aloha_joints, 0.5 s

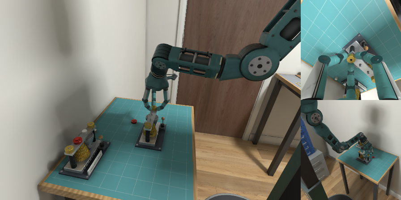R joints 6 18 77 -38 -77 -109, 516 -115 106, 7 -1 -100, -28 96 -3, 23, tips 0 -19 152, 18 10 152, -17 10 153. Torso joints 824. Base. Camera 419 497 461, 16 -87 -47, -98 -20 3
[0.108, 0.316, 1.346, -0.663, -1.339, -1.898, 0.15, 0.000, -0.019, 0.152, 0.018, 0.010, 0.152, -0.017, 0.010, 0.153, 0.824, 0.000, 0.000, 0.000]

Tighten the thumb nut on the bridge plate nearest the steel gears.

[0.121, 0.543, 0.987, -0.598, -1.824, -1.053, 0.02, 0.000, -0.006, 0.147, 0.002, 0.001, 0.145, -0.001, 0.000, 0.144, 0.824, 0.000, 0.000, 0.000]
